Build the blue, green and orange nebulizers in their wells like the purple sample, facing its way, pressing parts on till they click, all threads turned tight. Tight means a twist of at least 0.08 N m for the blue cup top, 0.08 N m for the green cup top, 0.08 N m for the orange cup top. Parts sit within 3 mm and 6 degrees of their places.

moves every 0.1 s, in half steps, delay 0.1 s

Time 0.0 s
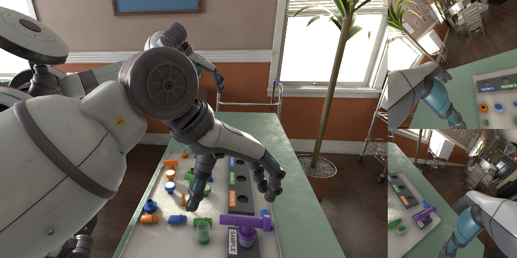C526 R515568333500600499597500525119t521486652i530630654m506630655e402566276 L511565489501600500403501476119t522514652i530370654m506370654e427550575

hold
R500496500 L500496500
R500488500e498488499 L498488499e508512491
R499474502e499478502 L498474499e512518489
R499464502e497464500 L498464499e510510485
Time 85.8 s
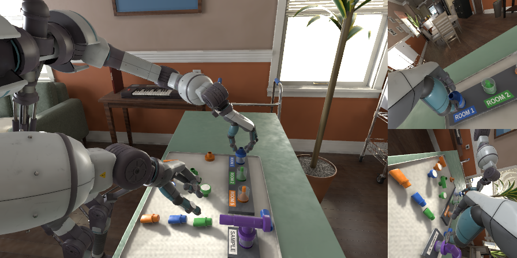C526 R499607371563577489516501599024t521527653i522589655m509554593e384523282 L548618460500600498400500502029t522467653i530418654m506417654e463566564

L501504498503416500500e527534416
L504500498503416500500
L501500498504422501500
L501500498504444501500
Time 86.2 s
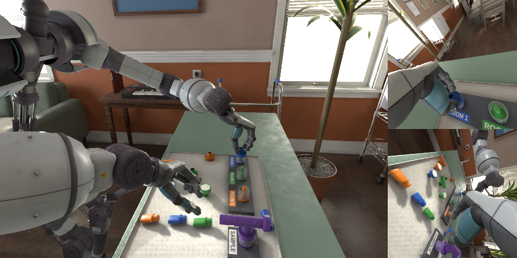C526 R499607371563577489516501599024t521527653i522589655m509554593e384523282 L549618460501600498416499445029t522467653i530418654m506417654e467573549

L500500497506466499500
L500500500503484500500
hold
hold
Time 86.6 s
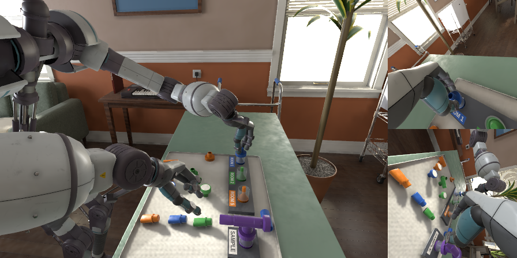C526 R499607371563577489516501599024t521527653i522589655m509554593e384523282 L549618460501600499430500428029t522467653i530418654m506417654e469576539

hold
Lt500498500i500501500m500502500
Lt500495500i500504500m500505500
hold
Lt499496500i500504500m500505500
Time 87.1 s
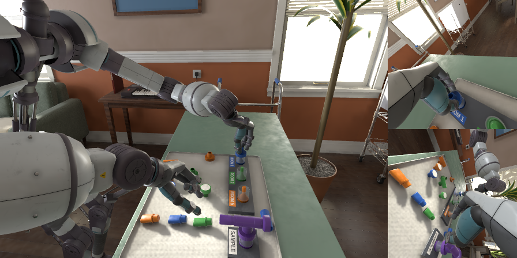C526 R499607371563577489516500599024t521527653i522589655m509554593e384523282 L549618460501600499430500428024t522464653i530420654m506420654e469576539

Lt499496500i500504500m500505500
Li500504500m500505500
Lt500496500i500504500m500502500
Lt500501500i500504500m500499500
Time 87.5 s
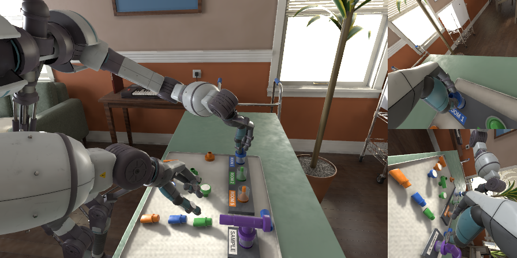C526 R499607371563577489516501599024t521527653i522589655m509554593e384523282 L549618460501600499430500428016t521461653i530425654m506425655e469576539

Li500504501
Li500505500
Lt501492499i499503499m500503499
Lt502484496i499506497m500506498
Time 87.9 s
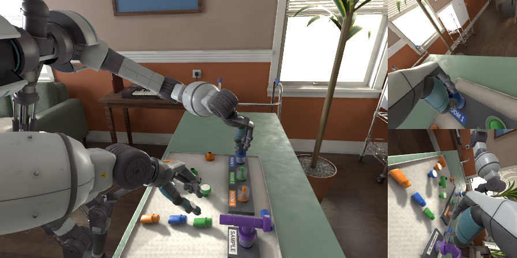C526 R499607371563577489516501599024t521527653i522589655m509554593e384523282 L549618460501600499430500428015t521462653i530429655m506424655e469576539

L500500500500502500500t501486496m500505498
L499500502500512500500t501486496i500508497m500506498e500490516
L499502502500526500500t501484495i500510496m501507497
L499502502500542500500t501482494i500511495m501508497
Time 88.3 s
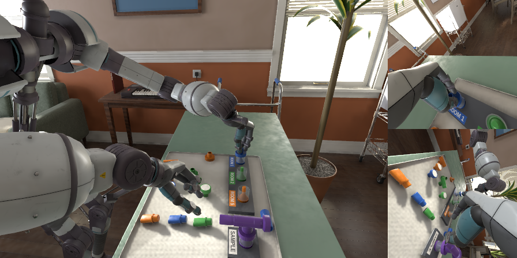C526 R499607371563577490516500599024t521527653i522589655m509554593e384523282 L549618460501600500426500432011t522458653i530429654m505424655e469575540

L497506500500554500500t501479493i499512495m501509496
L499506502500568500500t502477492i499513495m500510496e482474573
L499508502500578500500t502476491i499514495
L499508504499582502500
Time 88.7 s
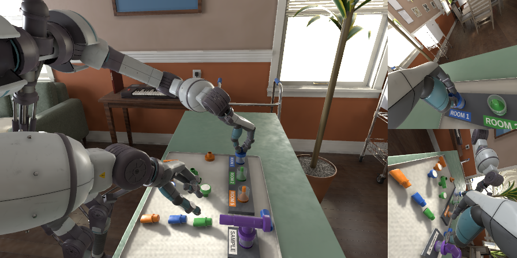C526 R499607371563577490516500599024t521527653i522589655m509554593e384523282 L549619459501600501405501468010t522457653i530430654m505425654e467572551

L496508505497582500500m501510496e477466576
L499508504497584500500e480460569
L499508504496584502500e485460557
L501508506497580503500e490462544
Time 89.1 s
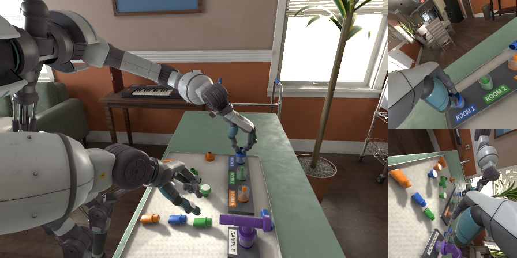C526 R499607371563577490516500599024t521527653i522589655m509554593e384523282 L548619459501600501404501527009t522457652i530430654m505425654e463564565

L501508506499578502500e496464530
L502508504497576500500e506456521
L502508504496572502500t500477491e512460510
L502508507497568503500
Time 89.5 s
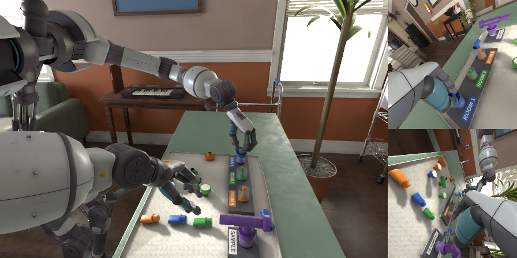C526 R499607371563577489516500599024t521527653i522589655m509554593e384523282 L547619460502600501433501574009t522457652i530430654m505425654e463555572

L502508504500568503500
L503510503500570503500
L503510503500574503500
L503510503500578503500
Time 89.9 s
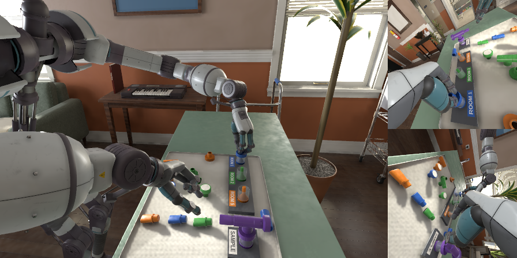C526 R499607371563577489516501599024t521527653i522589655m509554593e384523282 L547619461502600501476500597009t522457652i530430654m505425654e466552569

L503510503500580503500
L503510503500582503500e542500423
L503510503500584503500e545492416
L504510501503584503500e547488407
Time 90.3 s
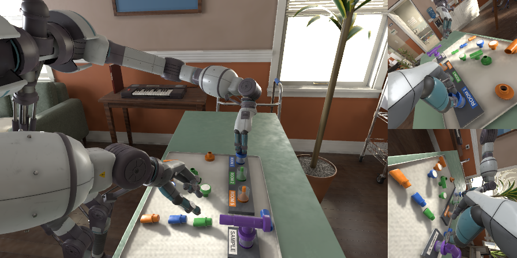C526 R499607371563577489516501599024t521527653i522589655m509554593e384523282 L548619461502600499532500595009t522457652i530430654m505425654e473554557

L503510500503582503500e545488403
L504510498504582501500e545476403
L506510499504584501500t499477491m501511495e541470402
L504510498504578501500e533476408
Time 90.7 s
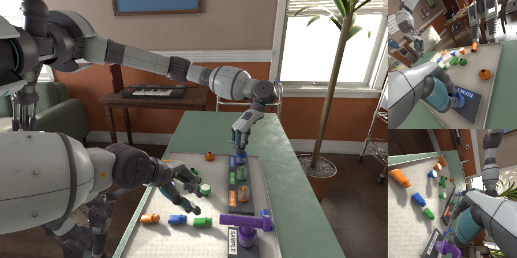C526 R499607371563577489516501599024t521527653i522589655m509554593e384523282 L548619462501600499580499561009t522456652i530430654m505425654e482550540

L504508498503558503500e520484431
L503508500503536503500
L502510501503516500500
hold
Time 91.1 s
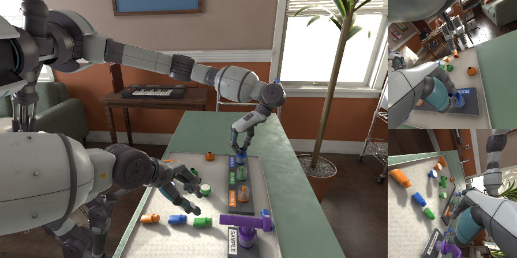C526 R499607371563577489516501599024t521527653i522589655m509554593e384523282 L549619462500600499596500528009t521457652i530430654m505425654e487546526

L500508500
hold
Lt500484495i500509497m501508497
L501506498t500495499i500503499m500503499
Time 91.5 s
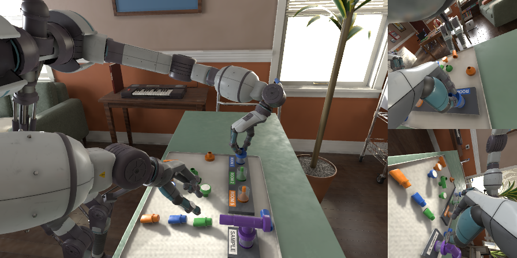C526 R499607371563577489516501599024t521527653i522589655m509554593e384523282 L549619462501600500596499528009t521457652i530430654m505425654e487546526

L500504500t500501500i500499500m500499500
L500502500
L500500500500498500500i500499500m500499500
L500500500500488500500t500500499i500499500m500499500
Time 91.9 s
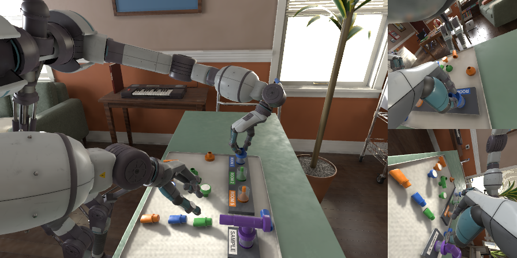C526 R499607371563577489516501599024t521527653i522589655m509554593e384523282 L549619462501600500596499528013t521459653i530429654m505423654e487546526

L500500500500474500500t500503500i500497500m500497500
L497500500500458500500t500508500i499490500m501493500
L497500500500446500500t500508501i499488500m501493500
L499500502500432500500t500505501i500492501m501497500e475512572
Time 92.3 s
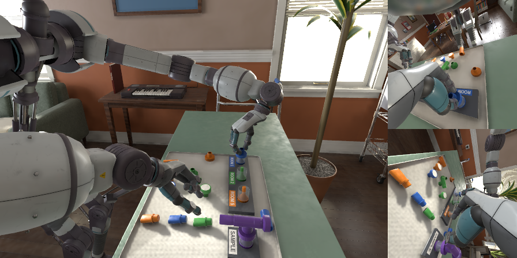C526 R499607371563577490516500599024t521527653i522589655m509554593e384523282 L548619461501600501588499548024t521464652i530422654m505418654e485548531

L497500500497424500500i500498501m500501500
L497500500497418500500
L497500500498418499500m500501500e457512594
L498498499497418497500
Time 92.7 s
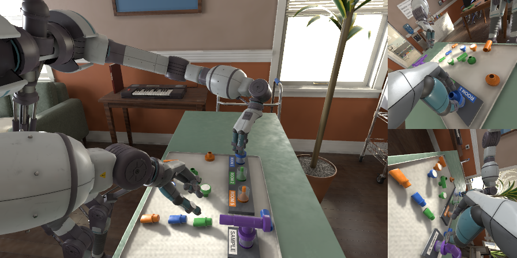C526 R499607371563577490516500599024t521527653i522589655m509554593e384523282 L548619461500600502550499587029t521467653i530417655m505417654e479551546

L497498497497418497500
L497500497496416499500e458494577
L498500499497418497500
L498500499497424497500
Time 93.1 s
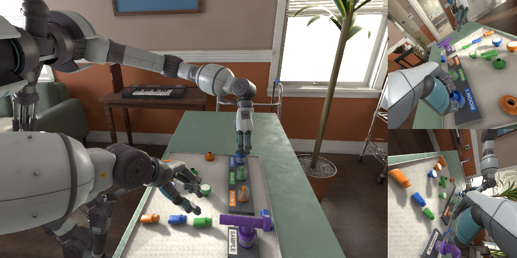C526 R499607371563577490516500599024t521527653i522589655m509554593e384523282 L548619461500600501492499600029t521467653i530418655m506417654e471551563

L497500497497430497500
L498500496498432499500e477504528
L499500494498434499500
L500502497500432497500
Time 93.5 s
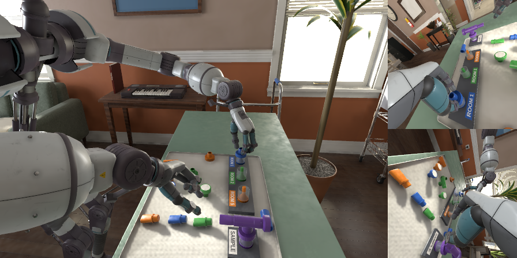C526 R499607371563577490516500599024t521527653i522589655m509554593e384523282 L547619460500600500445500583029t521467653i530418655m506417654e466549572

L501500498500430497500
L500500497501426498500
L501500496501422498500
L503502497501420498500e510536462
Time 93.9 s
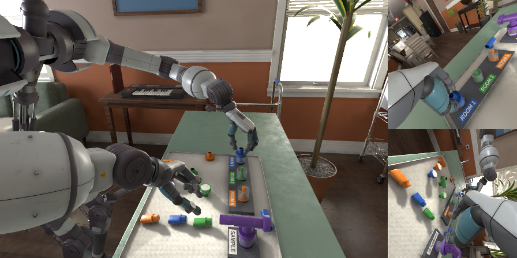C526 R499607371563577489516501599024t521527653i522589655m509554593e384523282 L547619460499600500411500546029t521467653i530418655m506417654e464554572

L503500497501418498500
L503500497503416497500
L503500497504416498500e525534428
L504500498503418500500
